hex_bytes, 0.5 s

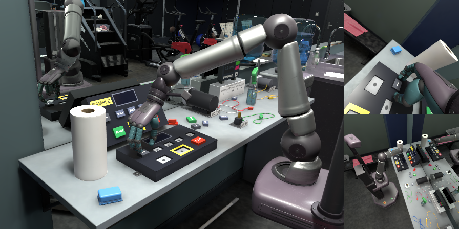R -62 443 861, 1 100 2, -68 2 -73, 40, tips 15 19 124, 24 74 125, 6 75 125, -10 41 61, -22 41 54. Base. Camera 514, 2 36 93, 100 -5 0

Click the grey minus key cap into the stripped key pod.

7F475E90085B80180295B8008008008008008008008008008018008187F880280D800800800
